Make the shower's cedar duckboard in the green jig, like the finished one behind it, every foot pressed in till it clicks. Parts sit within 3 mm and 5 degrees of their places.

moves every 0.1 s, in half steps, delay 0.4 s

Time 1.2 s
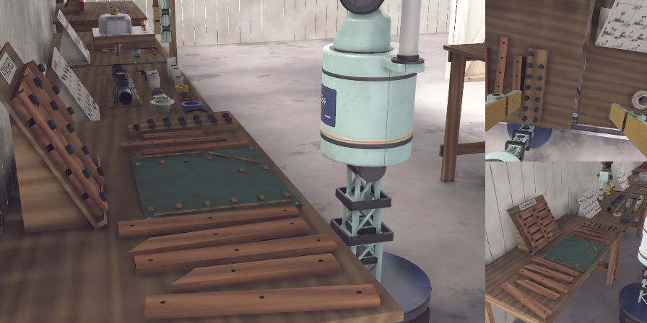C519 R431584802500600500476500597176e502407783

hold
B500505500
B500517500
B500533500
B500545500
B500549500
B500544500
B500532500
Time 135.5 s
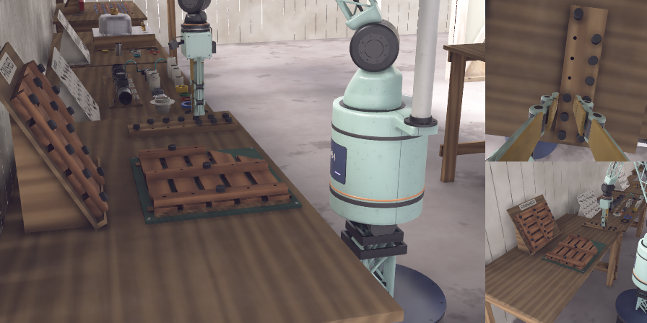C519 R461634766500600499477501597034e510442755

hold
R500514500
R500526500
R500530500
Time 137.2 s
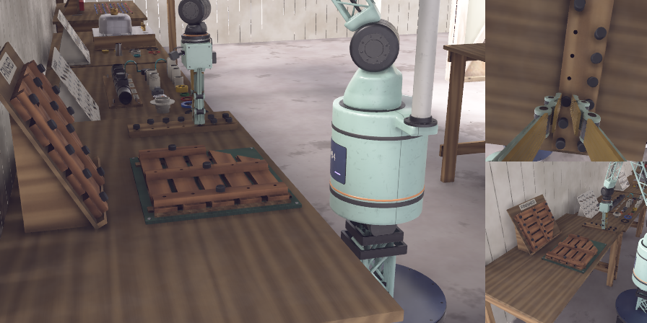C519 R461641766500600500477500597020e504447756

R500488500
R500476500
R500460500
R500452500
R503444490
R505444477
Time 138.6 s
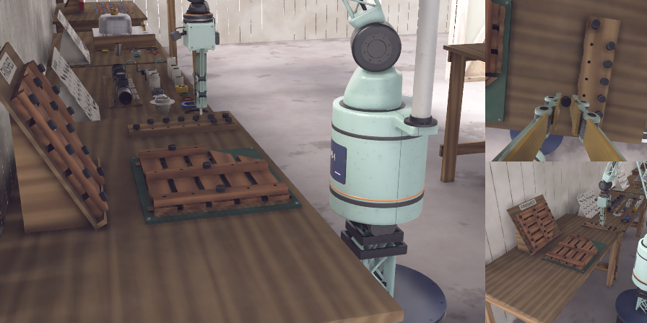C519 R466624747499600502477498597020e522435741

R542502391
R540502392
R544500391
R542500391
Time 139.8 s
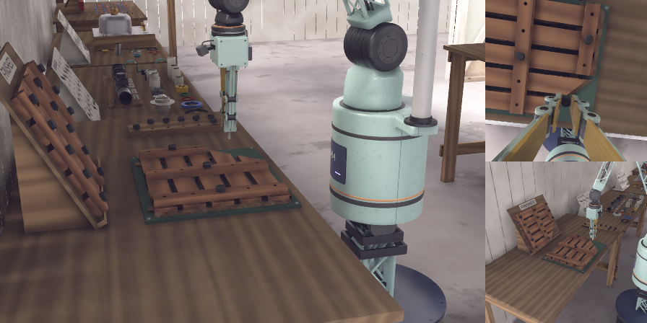C519 R490623681498600503477497597020e535432703

R542500391
R542500391
R542500391
R544502393
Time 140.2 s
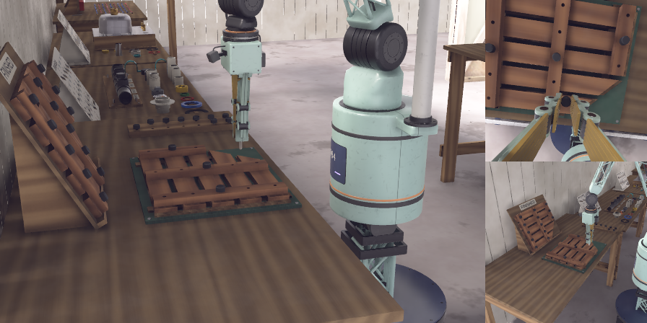C519 R498624659498600502477497597020e540434691

R544502397
R545502403
R541508418
R534512435
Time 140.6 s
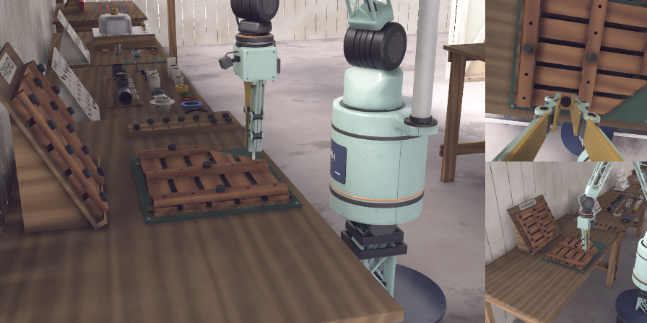C519 R506623637499600502477497597020e545436679

R522518457
R513520474
R506520487
R503516495
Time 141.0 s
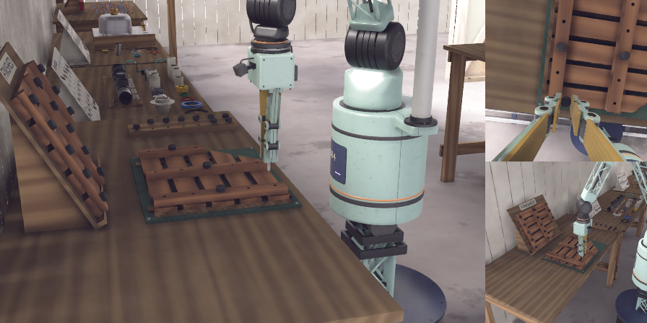C519 R515625620499600502477498597020e550439669

R500508500
hold
hold
hold
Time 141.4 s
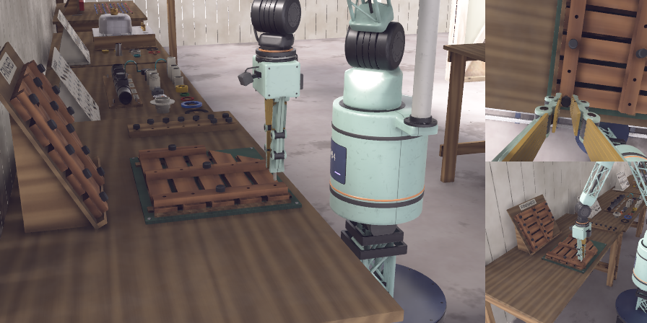C519 R517628616500600500477500597020e549441665

R500506500
R500514500
R500518498
R500518500
R500520500
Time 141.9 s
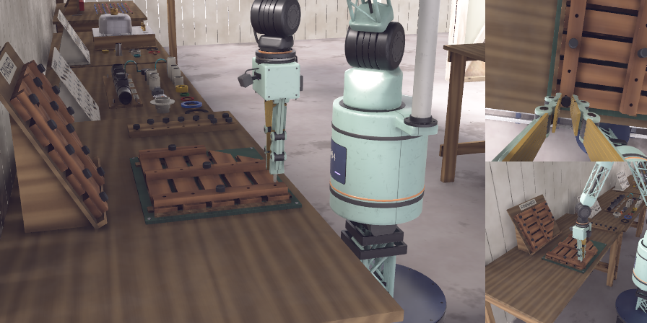C519 R516629616500600500477500597020e548441665

R500524500
R500526500
R500530500
R500528500
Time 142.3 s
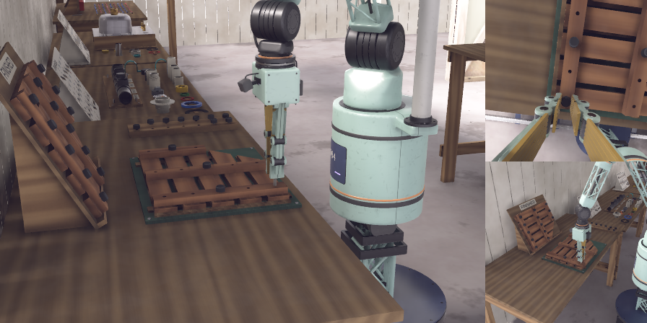C519 R516632616500600500477500597020e546443662

R500534500
R500526500
hold
hold
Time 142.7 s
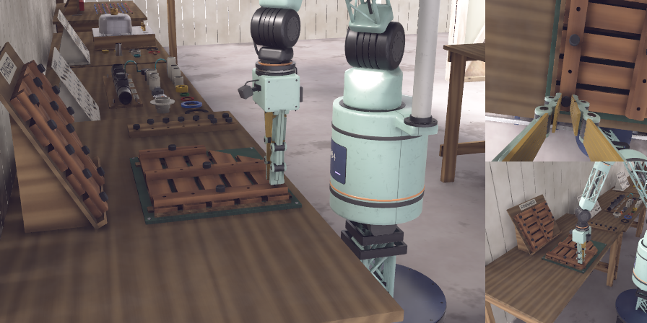C519 R516635616500600500477500597020e545445659

R500510500
R500504500
R500500500
R500496500
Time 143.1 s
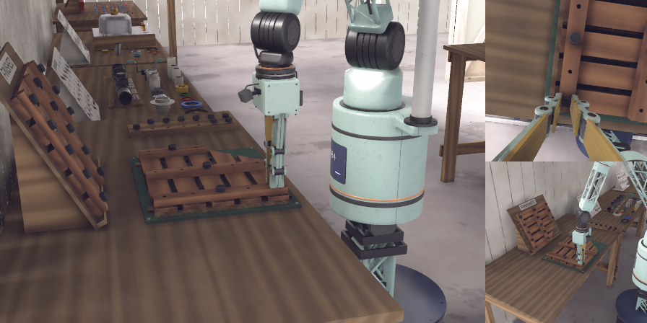C519 R516637616500600500477500597020e544446659

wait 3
R500500500
R500502500500498500514
hold
R500500500500500500500
hold
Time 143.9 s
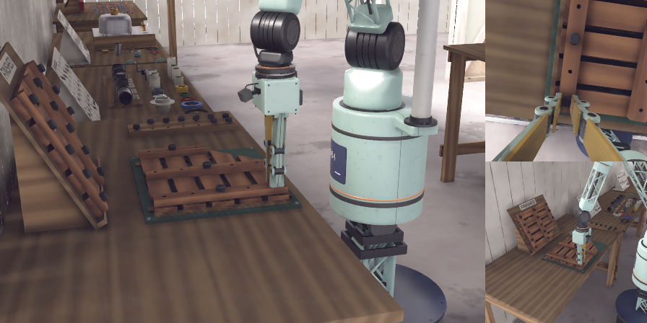C519 R516637616500600500477500597020e544446659

hold
hold
hold
hold
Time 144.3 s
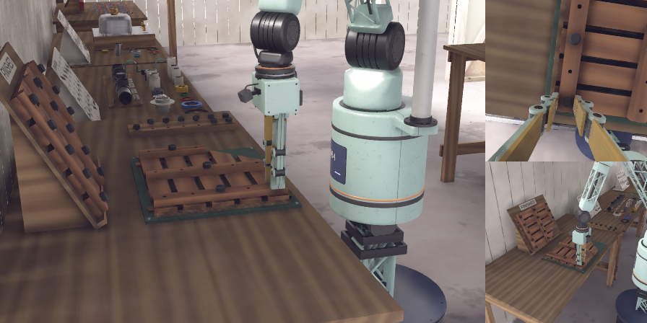C519 R516637616500600500476500597034e544446659

R500494500
R500484502
R497474508
R493470521
R488474544
R483480565
R473490586
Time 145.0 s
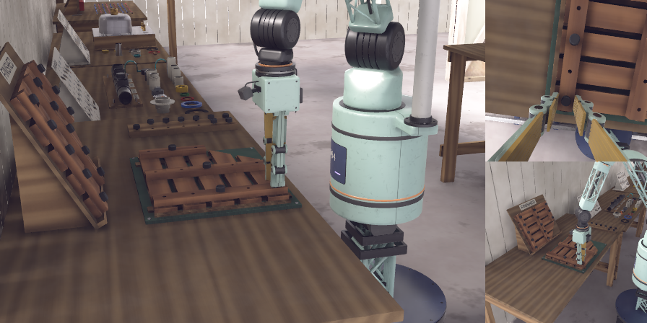C519 R516634617500600500476500597034e545444661

R469496601
R468500609
R469500611
R467500612
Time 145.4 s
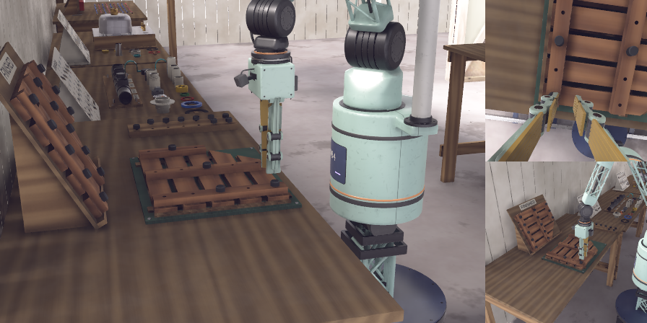C519 R513630629500600499476501597034e544439671

R467500613
R467502612
R469500611
R469500613
